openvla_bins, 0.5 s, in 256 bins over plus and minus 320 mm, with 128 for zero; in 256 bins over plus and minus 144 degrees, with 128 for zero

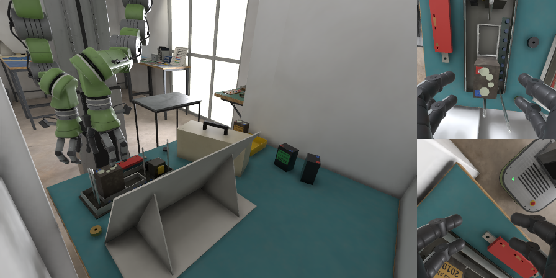R -462 62 705, -8 89 45, -9 -45 89, 60, tips 18 -37 138, 18 38 138, -18 38 139, -18 -38 139. L -306 44 612, -6 88 46, 79 33 -52, 84, tips 18 50 147, 18 -50 147, -18 -50 147, -18 50 147. Base. Camera 494, 7 -89 -45

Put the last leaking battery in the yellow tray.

128 128 128 128 128 128 120 128 128 128 128 128 128 128 128 128 128 128 128 126 134 129 128 129 128 170 128 128 128 128 128 128 128 128 128 128 128 128 128 128 128
